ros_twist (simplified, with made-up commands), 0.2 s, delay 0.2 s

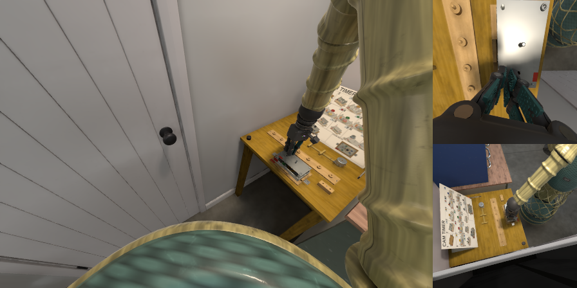R 674 -266 871, -2 0 -100, -41 91 1, 8. Camera 130 14 1414, 69 12 -72, 17 -98 0

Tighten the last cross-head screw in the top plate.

twist: {linear: {x: 0.005, y: 0.002, z: -0.002}, angular: {x: 0.00, y: 0.00, z: 0.00}}
gripper: {position: 0.006}
